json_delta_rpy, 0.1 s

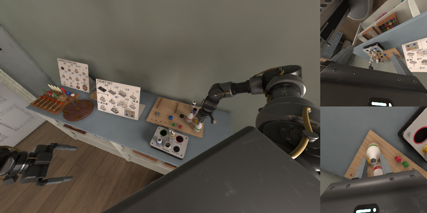R 368 -493 135, 0 0 -100, -1 100 0, 35. L 389 249 319, -7 -57 -82, 99 -13 0, 110. Base. Camera 120 -35 816, 58 -29 -76, -45 -89 0

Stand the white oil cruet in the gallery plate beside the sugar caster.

{"right": {"position": {"x": 0.2, "y": 0.5, "z": -0.2}}}
